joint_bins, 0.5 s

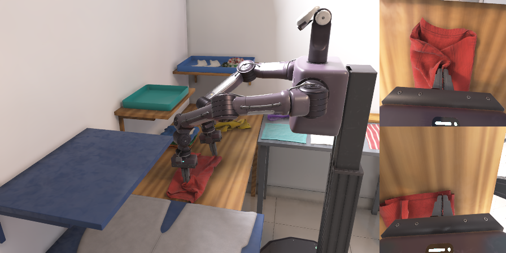R joints 87 17 -122 66 -67 21 51, 506 -145 814, -23 0 -97, -97 0 23, 2. L joints 88 15 -121 59 -64 16 47, 571 154 822, -7 1 -100, 100 0 -7, 2. Torso joints 759. Base. Camera 161 1365 1624, 28 -88 -39, -96 -29 -3

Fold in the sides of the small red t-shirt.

127 125 127 123 127 131 126 51 127 126 127 124 128 129 127 52 128 128 128 128
